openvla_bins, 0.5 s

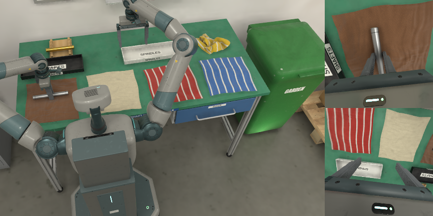R -157 -352 1623, -5 60 80, -97 16 -18, 128. L -619 -72 1677, -5 60 80, 24 78 -58, 28. Base. Camera 2195, 5 -60 -80

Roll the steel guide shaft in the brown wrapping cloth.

128 128 128 128 128 128 255 128 128 128 128 128 128 71 128 128 128
